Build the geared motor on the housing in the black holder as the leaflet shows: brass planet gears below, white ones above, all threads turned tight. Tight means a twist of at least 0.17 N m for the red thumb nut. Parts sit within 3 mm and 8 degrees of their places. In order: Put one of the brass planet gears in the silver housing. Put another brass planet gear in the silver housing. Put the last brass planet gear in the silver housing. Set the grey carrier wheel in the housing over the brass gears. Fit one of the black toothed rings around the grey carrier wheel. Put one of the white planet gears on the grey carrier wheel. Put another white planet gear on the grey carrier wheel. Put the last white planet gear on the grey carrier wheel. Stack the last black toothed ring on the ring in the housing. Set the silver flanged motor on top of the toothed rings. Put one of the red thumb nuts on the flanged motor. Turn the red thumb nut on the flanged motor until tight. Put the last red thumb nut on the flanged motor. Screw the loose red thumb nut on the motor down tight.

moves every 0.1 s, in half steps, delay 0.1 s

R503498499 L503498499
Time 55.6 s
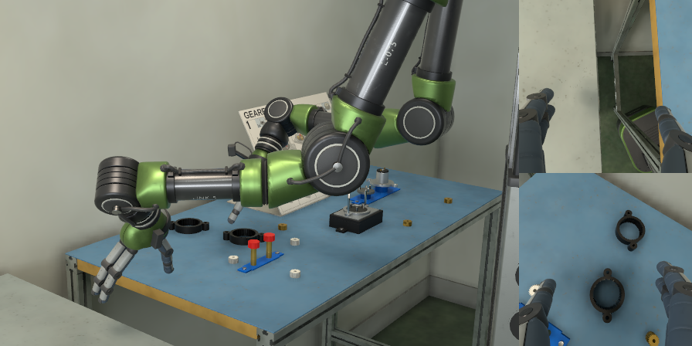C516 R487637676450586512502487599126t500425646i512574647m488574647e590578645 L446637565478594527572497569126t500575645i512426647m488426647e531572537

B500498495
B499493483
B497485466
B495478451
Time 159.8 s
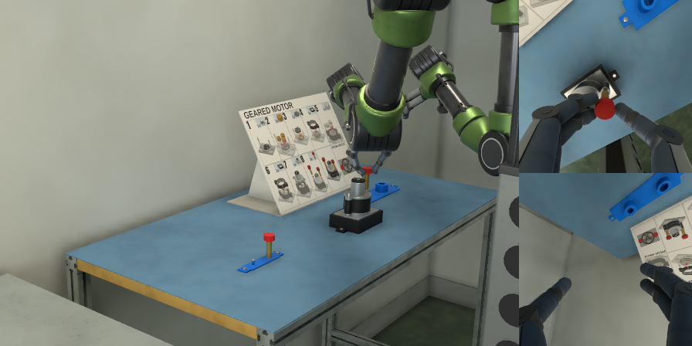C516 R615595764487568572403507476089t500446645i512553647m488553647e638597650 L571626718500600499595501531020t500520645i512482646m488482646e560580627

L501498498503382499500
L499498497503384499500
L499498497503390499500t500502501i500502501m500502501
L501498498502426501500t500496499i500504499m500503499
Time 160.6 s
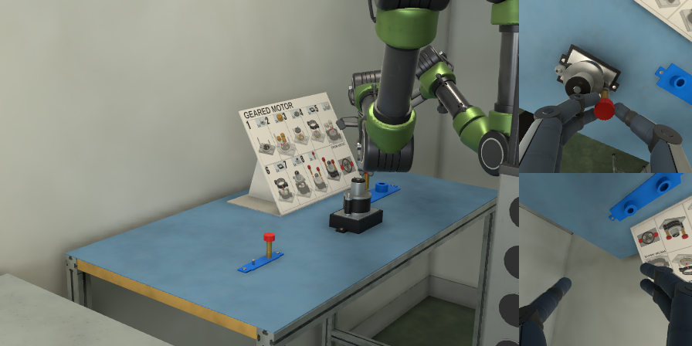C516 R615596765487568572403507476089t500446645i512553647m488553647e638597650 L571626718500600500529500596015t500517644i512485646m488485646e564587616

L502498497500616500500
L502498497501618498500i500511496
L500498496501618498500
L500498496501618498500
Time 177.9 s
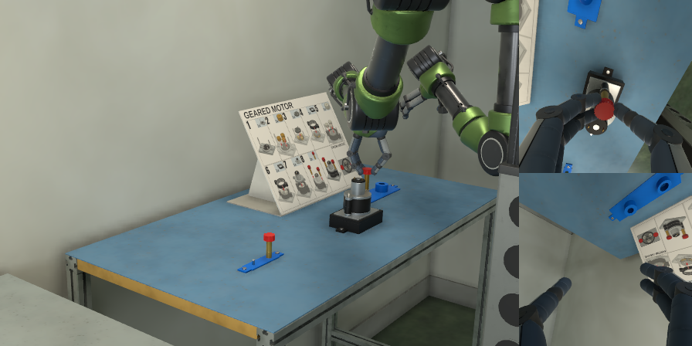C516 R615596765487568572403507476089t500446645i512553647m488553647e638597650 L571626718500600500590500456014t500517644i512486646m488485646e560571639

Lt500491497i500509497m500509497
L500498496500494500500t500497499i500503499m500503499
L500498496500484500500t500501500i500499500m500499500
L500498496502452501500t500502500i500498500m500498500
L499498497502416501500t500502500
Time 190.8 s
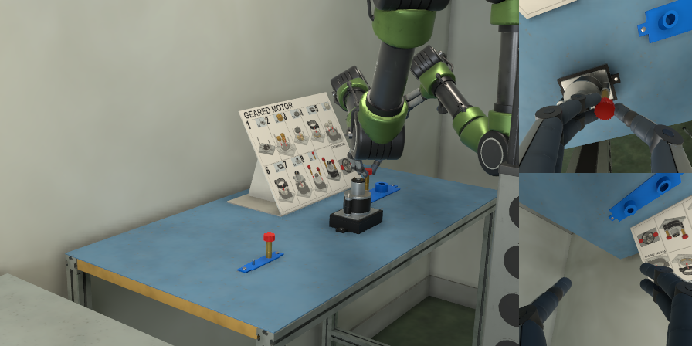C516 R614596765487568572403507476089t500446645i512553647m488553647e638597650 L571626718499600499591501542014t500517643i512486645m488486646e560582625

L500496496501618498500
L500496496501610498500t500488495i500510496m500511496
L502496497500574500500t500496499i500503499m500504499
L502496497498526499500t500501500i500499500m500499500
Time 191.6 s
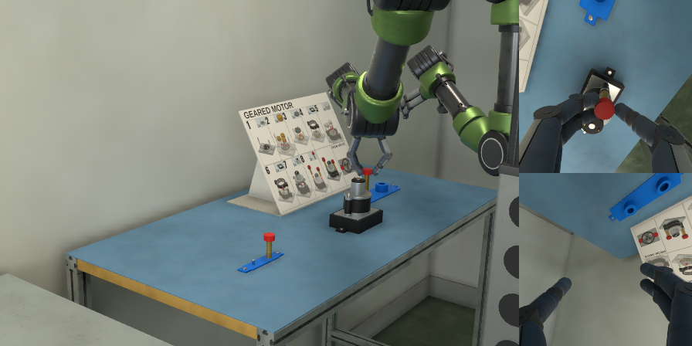C516 R615596765487568572403507476089t500446645i512553647m488553647e638597650 L571626718500600500598500478020t500520644i512484646m488482646e560574635

L501500498500382500500
L501500498502382501500
L501498498503382499500
L501498498503382499500
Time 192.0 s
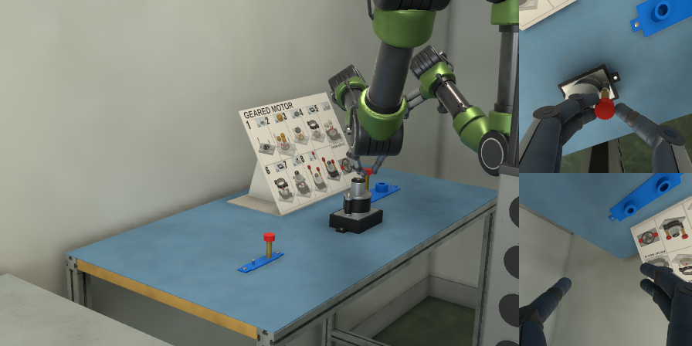C516 R615596764487568572403507476089t500446645i512553647m488553647e638597650 L571626718499600499588501547020t500520644i512483646m488483646e561582624

L501498498503382499500t500499500
L501498498502390501500t500503501i500499500m500499500
L501498498502426501500t500495499i500505498m500506498
L501498498500474500500t500486495i500512496m500513496
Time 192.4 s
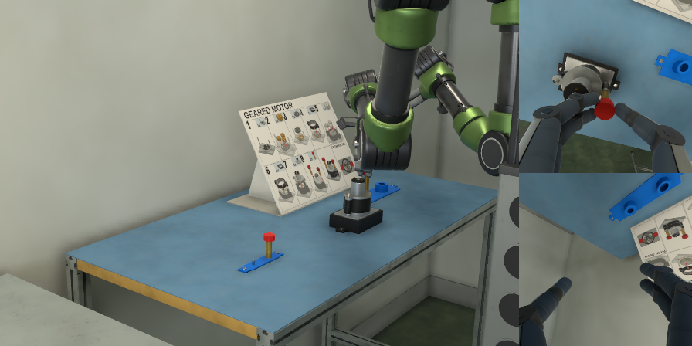C516 R615595764487568572403507476089t500446645i512553647m488553647e638597650 L571626718500600500537500593020t500520644i512483646m488482646e564587617

L502498497500534500500t500480491i500517494m500518493
L502498497500580500500t500482492
L502498497500606500500t500482492i500516494m500516494
L502498497501616498500
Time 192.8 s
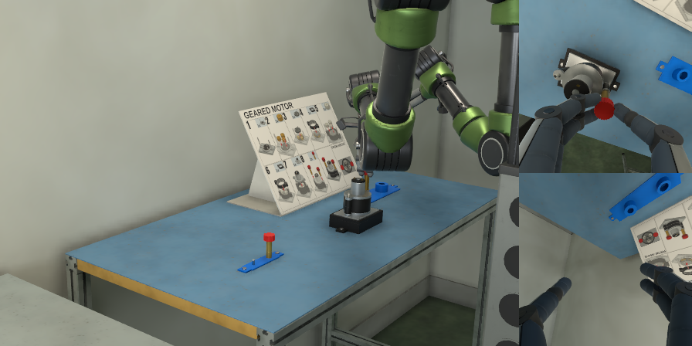C516 R615596765487568572403507476089t500446645i512553647m488553647e638597650 L571626718499600499542501591014t500517643i512486645m488485645e564586617

L502498497501618498500
L500498496501618498500
L500498496501618498500
L500498496499618497500
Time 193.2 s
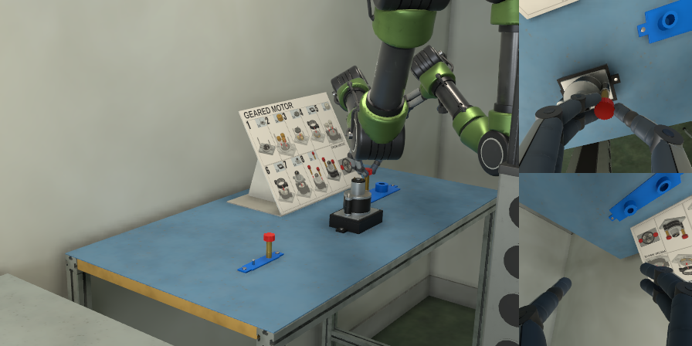C516 R615596765487568572403507476089t500446645i512553647m488553647e638597650 L571626718499600500591501542014t500517643i512486645m488486646e560582625

L500498496499618497500
L500498496498612499500t500483493i500515494m500514494
L500496496500578500500
L500496496500540500500
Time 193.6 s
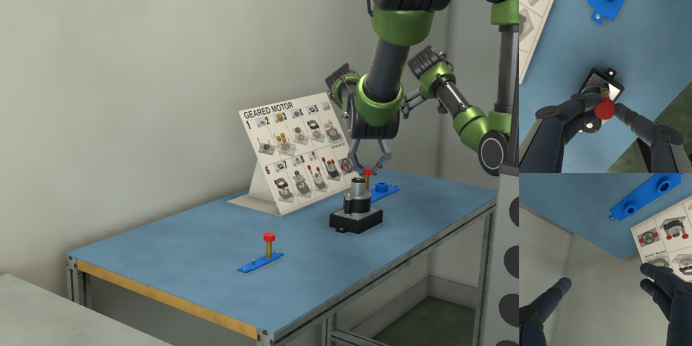C516 R615596765487568572403507476089t500446645i512553647m488553647e638597650 L571626718500600500596500473014t500517643i512486645m488486646e560573636

hold
hold
hold
L500498496500496500500t500487495i500511496m500511496
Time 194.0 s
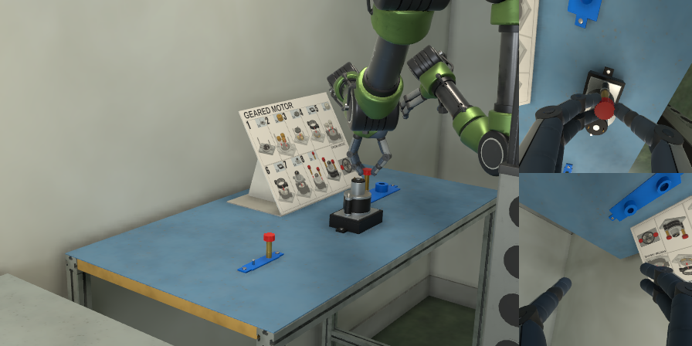C516 R615596765487568572403507476089t500446645i512553647m488553647e638597650 L571626718500600500590500456014t500517643i512486645m488486646e560571638

L502498497500486500500t500496499i500504499m500504499
L501498498500452500500t500501500i500499500m500499500
L501498498500418500500t500501500i500498500m500499500
L499498497501392498500i500499500
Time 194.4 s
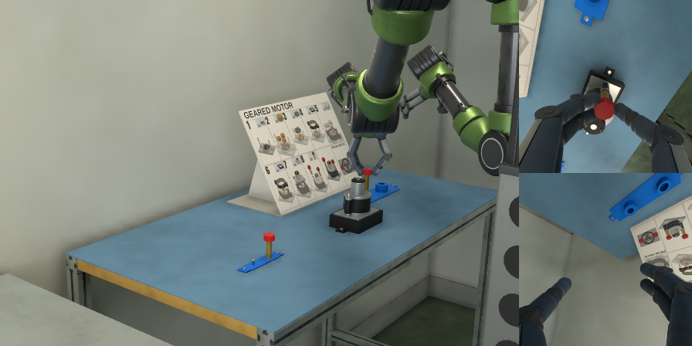C516 R615596765487568572403507476089t500446645i512553647m488553647e638597650 L571626718499600500596501471018t500519644i512485646m488484646e560572637

L500498496501384498500
L501498498501382498500
L501498498502384501500
L501498498502384501500
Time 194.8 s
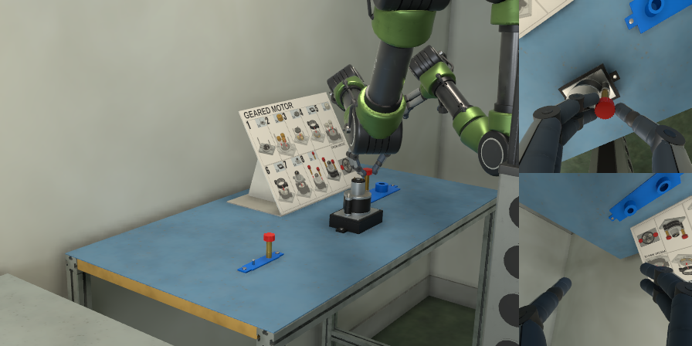C516 R615595764487568572403507476089t500446645i512553647m488553647e638597650 L571626718500600499592500539019t500520644i512484646m488483646e560580627

L501498498502382501500i500501499
L501498498502382501500t500499499m500501499
L501498498503390499500t500503501i500499500m500499500
L501498498503426499500t500495499i500505499m500506498
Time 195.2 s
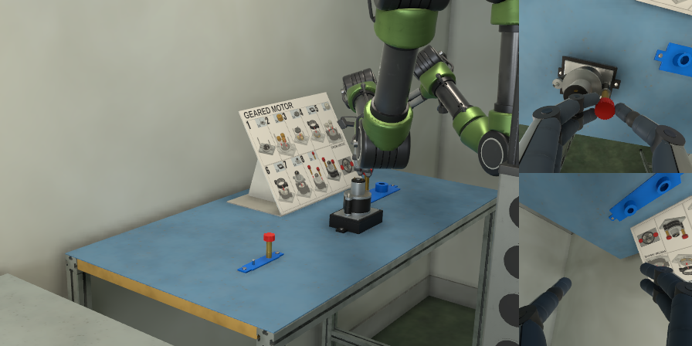C516 R615596764487568572403507476089t500446645i512553647m488553647e638597650 L571626718500600499544501590019t500520644i512484645m488483646e563586618

L501498498503474499500t500486495i500511496m500513495
L501498498500534500500t500480491i500516494m500518493
L502498497500578500500t500482492m500516494
L502498497500606500500
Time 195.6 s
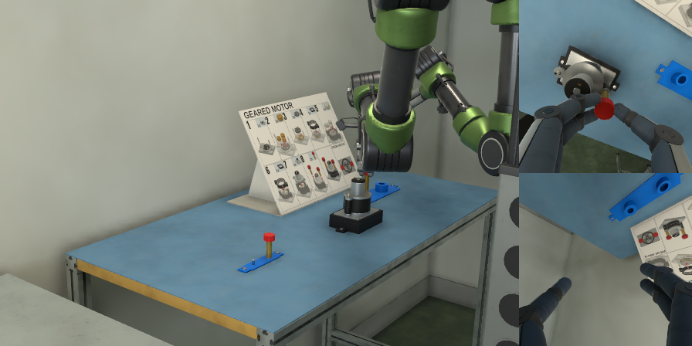C516 R615596764487568572403507476089t500446645i512553647m488553647e638597650 L571626718500600500535500594014t500517643i512486645m488485645e564587616

L502498497500616500500
L502498497500618500500
L502498497501618498500
L500498496501618498500
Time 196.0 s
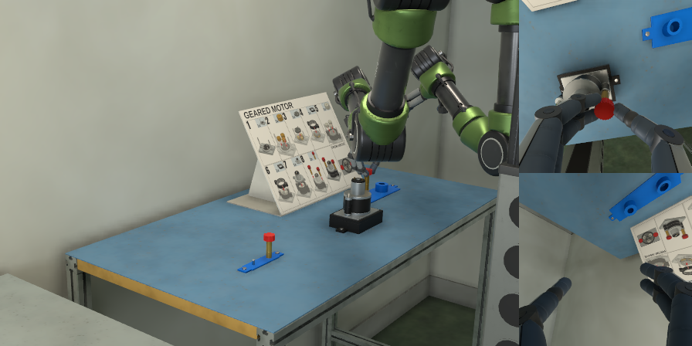C516 R615596765487568572403507476089t500446645i512553647m488553647e638597650 L571626718499600500587501550014t500517643i512486645m488485645e561583622

L500498496499618497500
L500498496499618497500
L500498496499610497500t500487495i500511496m500512496
L500496496501574498500t500495499i500504499m500504499
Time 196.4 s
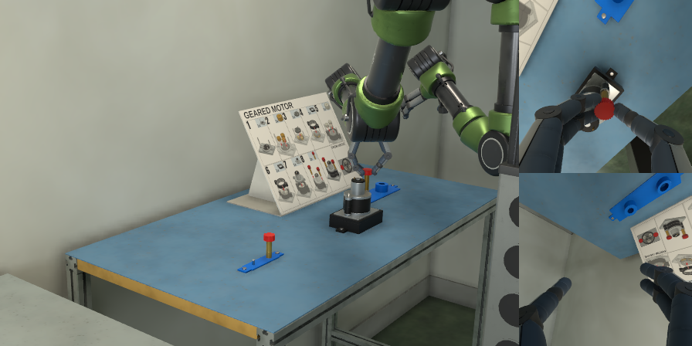C516 R615596765487568572403507476089t500446645i512553647m488553647e638597650 L571626718500600500598500481014t500517643i512486645m488485645e559576633

L500496496500528500500t500501500i500499500m500499500
L500498496500470500500
L500498496500428500500
L499498497500404500500
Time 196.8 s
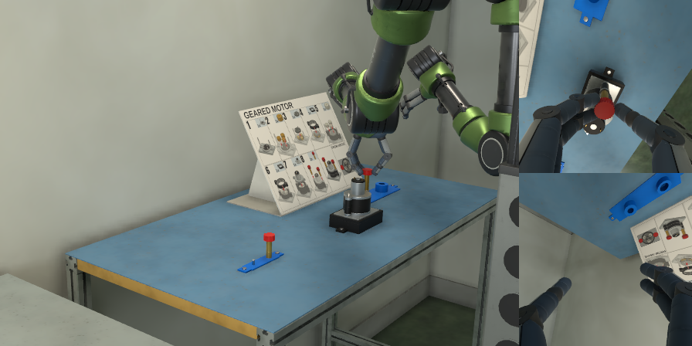C516 R615596765487568572403507476089t500446645i512553647m488553647e638597650 L571626718500600500595500470018t500519644i512484645m488484646e560572637

L501498498500396500500
L501498498500394500500
L501500498502392501500
L501500498502394501500
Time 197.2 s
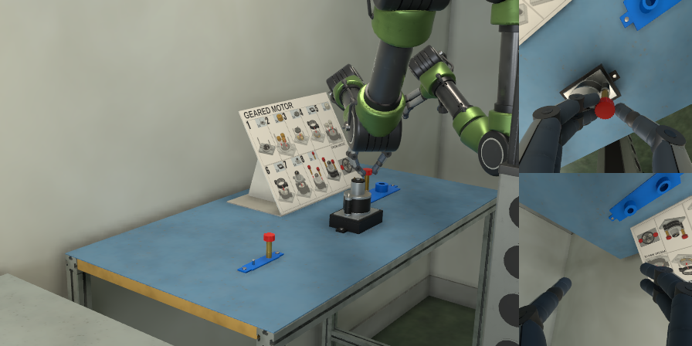C516 R615595764487568572403507476089t500446645i512553647m488553647e638597650 L571626718500600499595500531019t500520643i512484645m488484646e560580628

L501498498503400499500t500503502i500498501m500499501
L501498498503432499500t500495499i500504499m500505498
Lt500486495i500511496m500512495
Lt500480491i500516494m500517493
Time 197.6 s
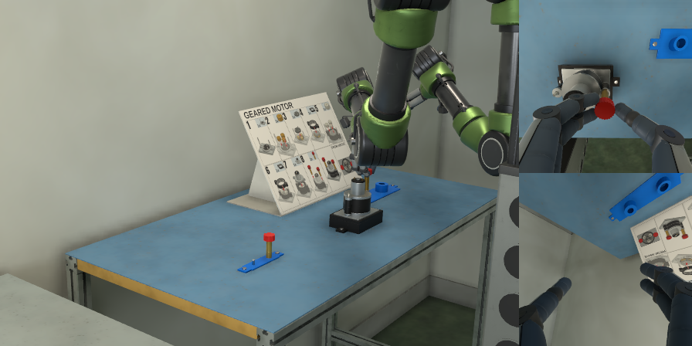C516 R615595764487568572403507476089t500446645i512553647m488553647e638597650 L571626718500600500566500575017t500519644i512484646m488484646e562585620

L501498498500502500500t500483492
Lt500483493i500515494m500516494
L502496497500510500500
L502496497500538500500
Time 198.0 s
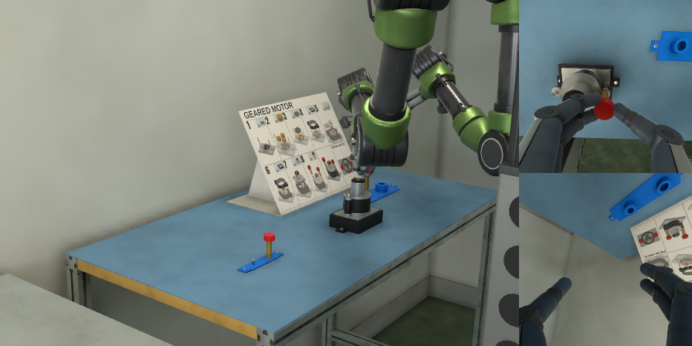C516 R614596765487568572403507476089t500446645i512553647m488553647e638597650 L571626718500600500566500575014t500517643i512486645m488485645e562585619

L502498497500572500500
L502498497501596498500
L500498496501604498500
L500496496501606498500
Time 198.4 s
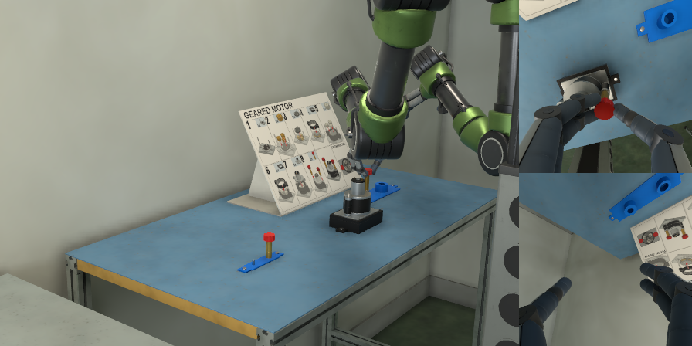C516 R615596765487568572403507476089t500446645i512553647m488553647e638597650 L571626718500600500591500542014t500517643i512486645m488486645e561582624

L500496496500606500500
L500498496500606500500
L500498496498602499500
L500496496499572497500
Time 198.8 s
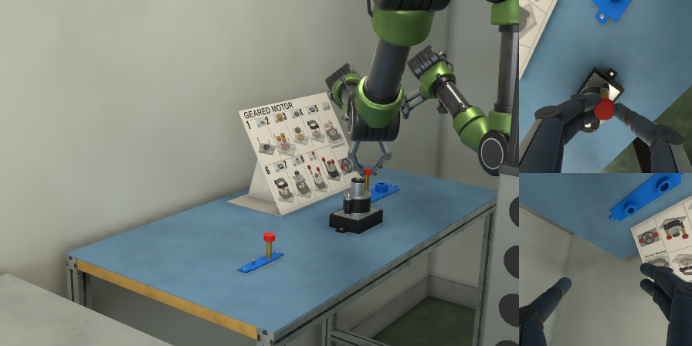C516 R615596765487568572403507476089t500446645i512553647m488553647e638597650 L571626718499600500598501479014t500517643i512486645m488486645e560575633

hold
L500496496500512500500
hold
hold
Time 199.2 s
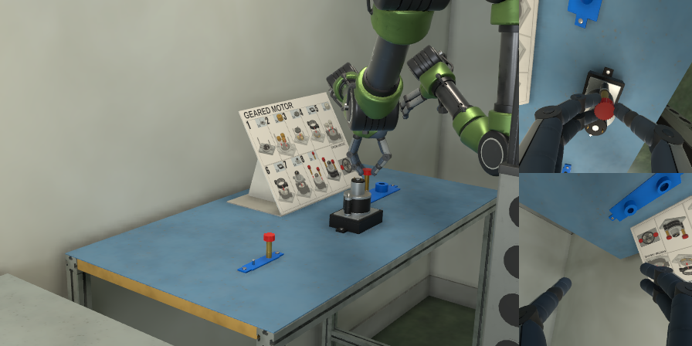C516 R615596765487568572403507476089t500446645i512553647m488553647e638597650 L571626718500600500590500457014t500517643i512486645m488486645e560571638

L500498496500500500500t500487495i500511496m500511496
L500498496500498500500t500496499i500504499m500504499
Lt500501500i500499500m500499500
L500498496500496500500t500501500
